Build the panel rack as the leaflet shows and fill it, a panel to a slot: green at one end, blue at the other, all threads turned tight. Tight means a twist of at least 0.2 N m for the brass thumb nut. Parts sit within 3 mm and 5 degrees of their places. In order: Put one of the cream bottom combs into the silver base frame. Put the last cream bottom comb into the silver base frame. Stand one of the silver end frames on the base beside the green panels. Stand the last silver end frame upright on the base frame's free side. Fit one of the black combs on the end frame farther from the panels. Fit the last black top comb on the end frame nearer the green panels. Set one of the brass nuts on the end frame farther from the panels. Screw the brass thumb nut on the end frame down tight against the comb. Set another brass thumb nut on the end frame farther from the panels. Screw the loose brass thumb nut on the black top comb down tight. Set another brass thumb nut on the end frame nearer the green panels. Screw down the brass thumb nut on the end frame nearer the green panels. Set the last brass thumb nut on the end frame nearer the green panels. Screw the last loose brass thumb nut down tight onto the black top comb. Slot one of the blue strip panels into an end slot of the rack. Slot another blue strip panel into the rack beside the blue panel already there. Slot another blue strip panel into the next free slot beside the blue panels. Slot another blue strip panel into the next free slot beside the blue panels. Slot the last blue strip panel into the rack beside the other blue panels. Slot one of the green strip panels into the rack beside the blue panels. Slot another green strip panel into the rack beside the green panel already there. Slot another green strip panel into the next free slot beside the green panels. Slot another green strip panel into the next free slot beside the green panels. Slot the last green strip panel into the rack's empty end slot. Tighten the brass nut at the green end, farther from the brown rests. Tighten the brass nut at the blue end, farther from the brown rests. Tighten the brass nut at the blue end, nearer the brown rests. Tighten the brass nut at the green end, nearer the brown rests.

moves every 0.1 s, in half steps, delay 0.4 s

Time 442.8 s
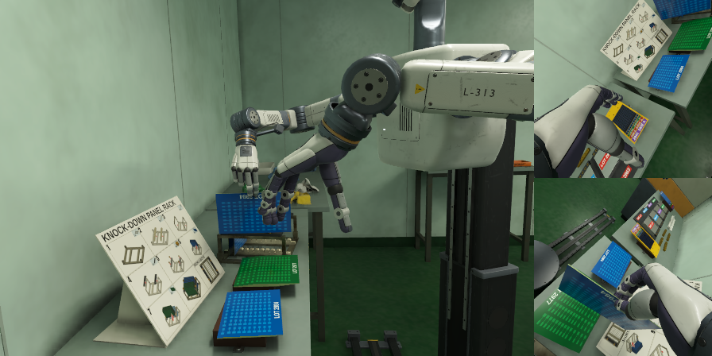C509 R487551534501599512493512401000t515542624i524554625m507553625r490543556l478542551e531501615 L515536395500600501581501442096t515512623i521394624m504394625r487393622l472396602e610497353

R494500629494582508500e601430518
R496502626494582508500
R496502626494584508500
R496502626497584508500
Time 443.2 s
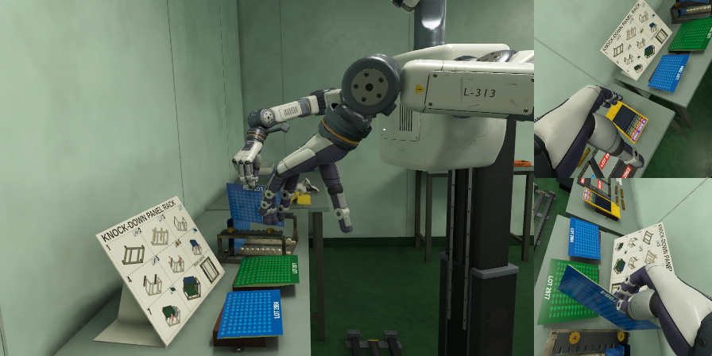C509 R486550559504600505439506421000t515542624i524554625m507553625r490543556l478542551e556486628 L515536395500600501581501442096t515512623i521394624m504394625r487393622l472396602e610497353

R496502626499582509500e552480499
R495504620500578510500e540500501
R497512597502564508500
R497522565501546506500
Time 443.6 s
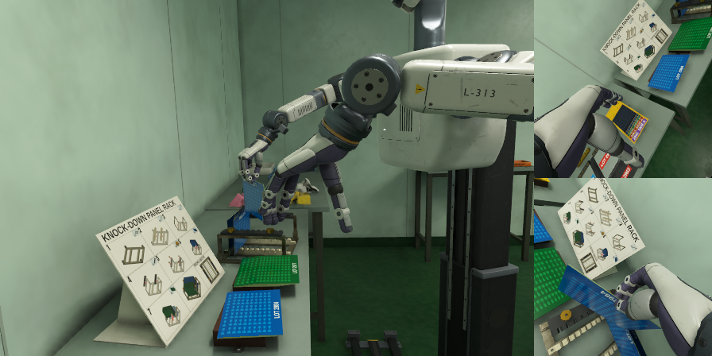C509 R485550584500600500406500467000t515542624i524554625m507553625r490543556l478542551e574473630 L515536395500600501581500442096t515512623i521394624m504394625r487393622l472396602e610497353

R496520534501524503500
R497510512
hold
hold
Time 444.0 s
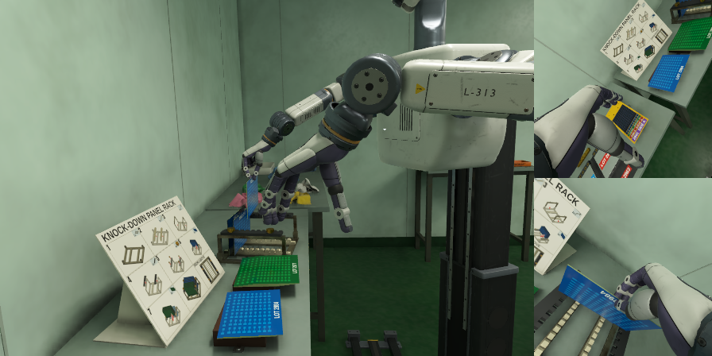C509 R484552606494600501401494514000t515542624i524554625m507553625r490543556l478542551e582471630 L515536395500600500581500442096t515512623i521394624m504394625r487393622l472396602e610496353

R482510502501498498500
R463522504503496495500
R457532502506496495500
R468532497509498494500
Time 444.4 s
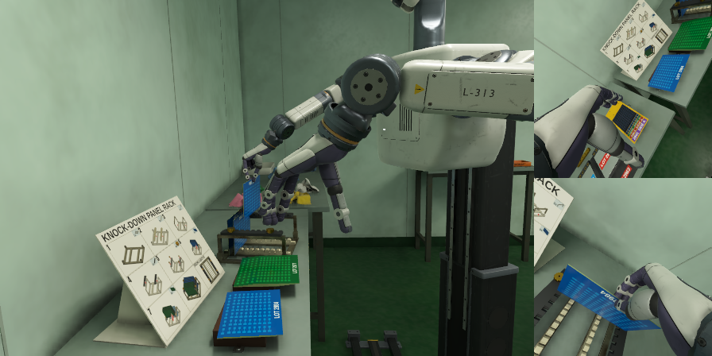C509 R484554609493600501403493521000t515542624i524554625m507553625r490543556l478542551e582472630 L515536395500600500581500442096t515512623i521394624m504394625r487393622l472396602e610497353

R483520496
R497506498
R503498499502500501500
hold
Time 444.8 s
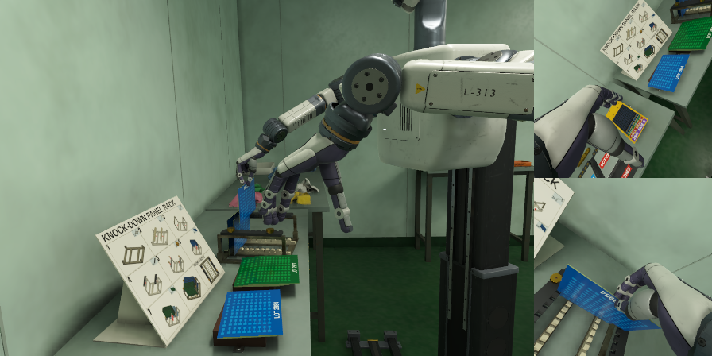C509 R478558610496600504402495519000t515542624i524554625m507553625r490543556l478542551e575475631 L515536395500600500581500442096t515512623i521394624m504394625r487393622l472396602e610497353

R500500500
hold
hold
R499504502500498500500
